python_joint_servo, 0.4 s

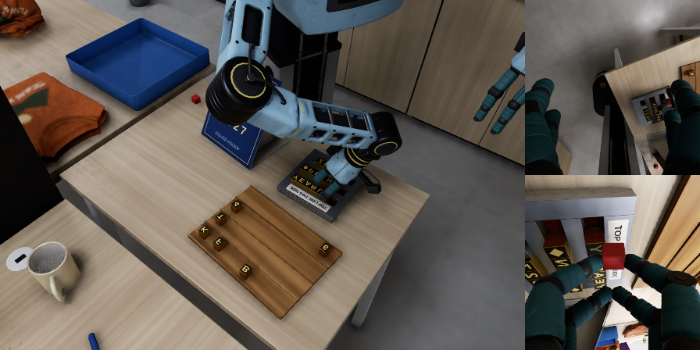R joints 67 39 -105 106 -103 91 -41, 306 -197 72, -34 -31 -89, 41 -90 15, 17, tips 18 -15 131, 19 18 131, -19 6 128, -19 -7 127. L joints 93 16 -78 77 -90 103 -29, 511 38 360, 0 0 -100, 0 -100 0, 112, tips 19 66 131, 19 -66 131, -19 -66 131, -19 66 131. Torso joints 746. Base. Camera 811 -626 836, -59 32 -75, 47 88 0
right.servo_j([1.173, 0.684, -1.841, 1.843, -1.798, 1.585, -0.717])
right.gripper.move(0.017)
right.move_thumb(0.018, -0.015, 0.131)
right.move_index(0.019, 0.018, 0.131)
right.move_middle(-0.019, 0.006, 0.128)
right.move_ring(-0.019, -0.007, 0.127)
left.servo_j([1.619, 0.276, -1.358, 1.342, -1.579, 1.803, -0.501])
left.gripper.move(0.112)
left.move_thumb(0.019, 0.066, 0.131)
left.move_index(0.019, -0.066, 0.131)
left.move_middle(-0.019, -0.066, 0.131)
left.move_ring(-0.019, 0.066, 0.131)
torso.move(0.746)
base.move(0.000, 0.000, 0.000)

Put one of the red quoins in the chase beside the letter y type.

right.servo_j([1.162, 0.601, -1.820, 1.757, -1.777, 1.580, -0.690])
right.gripper.move(0.001)
right.move_thumb(0.018, -0.006, 0.128)
right.move_index(0.019, 0.002, 0.125)
right.move_middle(-0.019, 0.004, 0.126)
right.move_ring(-0.019, -0.005, 0.126)
left.servo_j([1.619, 0.277, -1.357, 1.344, -1.578, 1.802, -0.500])
